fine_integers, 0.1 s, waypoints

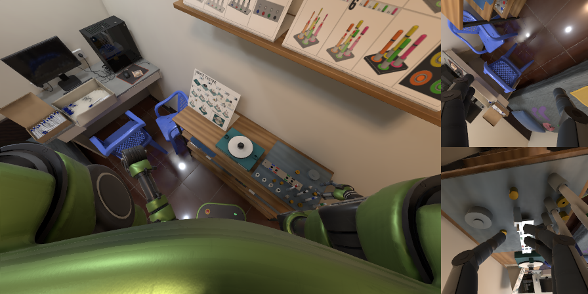R 303 -557 114, 31 38 -87, -79 62 -2, 29, tips 0 -23 145, 12 22 147, -12 23 146. L 326 460 216, 42 39 -82, -90 5 -44, 126, tips 0 75 145, 12 -74 147, -12 -74 147. Base. Camera 94 3 981, 44 4 -90, 8 -100 0
30303,-55728,11387,-11673,23903,2833,2855,0,-2315,14528,1152,2241,14661,-1151,2257,14623,32638,46036,21558,-18274,17534,-506,12610,0,7516,14544,1151,-7405,14655,-1151,-7404,14655,0,0,0

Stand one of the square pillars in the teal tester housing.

29696,-55450,9236,-9869,22526,3571,2852,0,-2339,14534,1152,2200,14674,-1151,2228,14650,32648,46059,21539,-18207,17605,-582,12610,0,7519,14542,1151,-7410,14652,-1151,-7410,14652,37,34,-3
